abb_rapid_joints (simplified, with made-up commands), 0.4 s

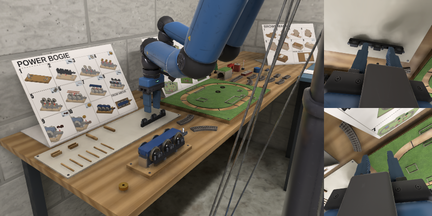R joints 25 14 93 0 -108 16, 480 -398 117, 0 0 -100, -64 -76 0, 40. L joints -45 25 68 0 -93 29, 435 -139 61, 0 0 -100, -28 -96 0, 42. Torso joints 818. Base. Camera 33 772 460, 34 -86 -37, -93 -37 0
T_ROB_R: MoveAbsJ [24.5,14.4,93.1,0.0,-107.6,15.6], v10, fine, tool0;
T_ROB_R: g_MoveTo 39.9;
T_ROB_L: MoveAbsJ [-44.9,24.5,68.0,0.1,-92.7,28.7], v10, fine, tool0;
T_ROB_L: g_MoveTo 41.6;
Set_torso [818.3];
Set_base [0.0,0.0,0.0];

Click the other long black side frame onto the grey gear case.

T_ROB_L: MoveAbsJ [-44.9,24.8,64.3,0.1,-89.3,28.7], v50, fine, tool0;
Set_base [0.0,0.1,0.0];
